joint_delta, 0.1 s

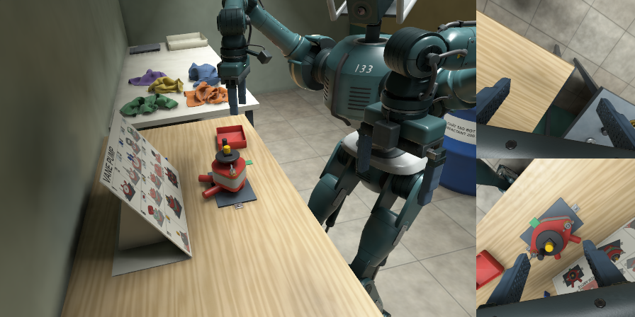R joints 137 21 -116 92 -48 85 -75, 430 -79 292, 0 -1 -100, 73 69 0, 68. L joints -16 125 26 97 124 -92 21, 405 389 290, 0 0 -100, 0 100 0, 110. Torso joints 352. Base. Camera 850 689 624, -41 -77 -49, -86 50 -8

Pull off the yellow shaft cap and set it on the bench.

R515516416547504427716466 B500500500
